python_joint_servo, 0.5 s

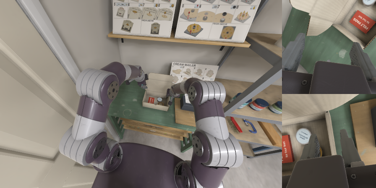R joints -10 27 27 85 -24 12 33, 592 -111 121, 50 0 -87, 0 -100 -1, 40. L joints -7 -1 37 86 8 21 -71, 555 116 263, 58 -12 -80, -78 -36 -51, 83. Torso joints 717. Base. Camera 20 17 741, 64 15 -75, 23 -97 0
right.servo_j([-0.183, 0.476, 0.464, 1.485, -0.420, 0.217, 0.573])
right.gripper.move(0.040)
left.servo_j([-0.121, -0.022, 0.648, 1.504, 0.143, 0.375, -1.231])
left.gripper.move(0.083)
torso.move(0.717)
base.move(0.000, 0.000, 0.000)

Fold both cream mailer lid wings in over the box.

right.servo_j([-0.186, 0.467, 0.473, 1.482, -0.440, 0.220, 0.594])
left.servo_j([-0.224, 0.196, 0.551, 1.243, 0.010, 0.427, -1.570])
left.gripper.move(0.086)
